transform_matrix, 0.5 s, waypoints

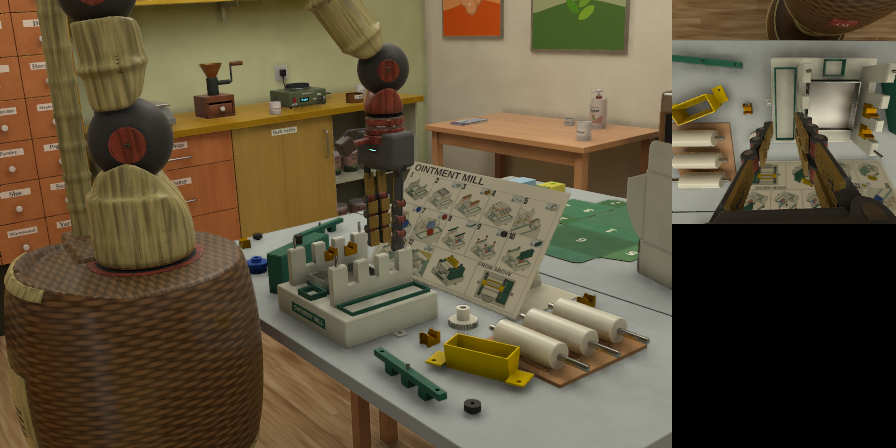R 412 -123 882, 0 1 -100, -14 99 1, 34. Base. Camera -219 -1152 1254, 44 85 -28, 88 -47 -6
matrix: -0.991 -0.137 -0.002 0.412 -0.137 0.990 0.014 -0.123 0.000 0.014 -1.000 0.882; gripper: 0.034
base: 0.000 0.000 0.000

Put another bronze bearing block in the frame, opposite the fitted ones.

matrix: -0.985 -0.171 0.008 0.426 -0.171 0.985 0.000 -0.218 -0.008 -0.001 -1.000 0.792
